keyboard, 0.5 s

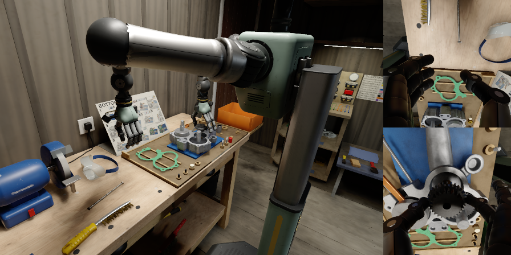R 75 487 1137, 2 100 0, 80 -1 -60, 57, tips 0 -39 145, 23 78 145, 0 36 146, -23 78 145. L -237 400 761, 1 100 0, -79 1 61, 42, tips 0 31 144, 23 -30 146, 0 -29 146, -23 -29 146. Base. Camera 632, 2 40 92, 100 -4 0

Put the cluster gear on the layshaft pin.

R> d1 f12 x15
